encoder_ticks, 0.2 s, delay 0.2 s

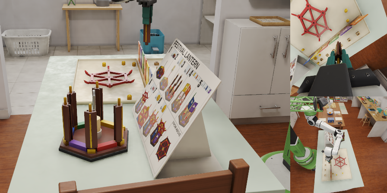R joints 19 72 81 94 -73 -100 -80, 515 -450 248, 0 -1 -100, -49 -87 1, 22. Torso joints 512. Base. Camera 768 1096 557, -15 -91 -39, -99 15 2
2267,2871,2965,3114,1222,915,1133,22,512,0,0,2048

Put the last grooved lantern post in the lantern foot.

2123,2870,3009,3219,1208,926,960,0,512,0,0,2048
